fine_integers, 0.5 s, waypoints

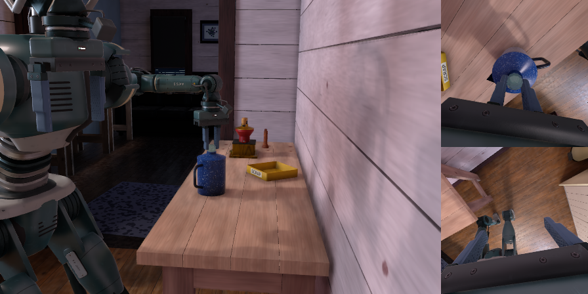R 331 -252 364, 0 0 -100, 0 -100 0, 110. L 235 523 166, 1 1 -100, -66 -75 -1, 27. Base. Camera 790 -777 460, -36 91 -21, 93 37 1
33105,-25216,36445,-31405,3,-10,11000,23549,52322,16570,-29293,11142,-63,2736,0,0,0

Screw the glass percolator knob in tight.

33106,-25214,36441,-31401,7,-12,11000,23561,52309,15061,-27006,15886,-88,47,-6,5,-1
